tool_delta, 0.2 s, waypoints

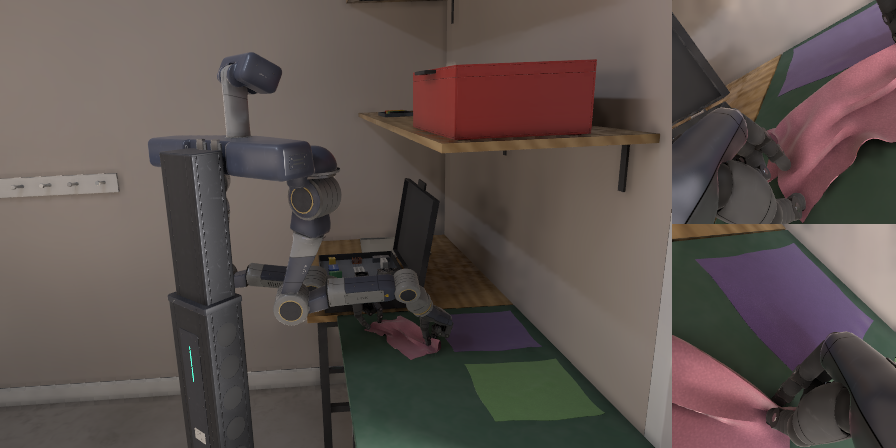R 245 695 1352, -6 99 14, 91 0 43, 0, tips 15 36 125, 17 50 125, 6 44 68, -10 42 60, -21 40 54. L 88 700 1495, 33 94 2, -87 31 -37, 13, tips 15 -27 124, 15 -67 126, 6 -43 75, -10 -40 66, -21 -39 59. Base. Camera 721, -1 25 97, 100 4 0

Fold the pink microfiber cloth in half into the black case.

R500500500t501509497i501491497m500500500r500500500l500500500 L491505501498500503506t498505501i500499500m500500500r500500500l500500500 B500500500
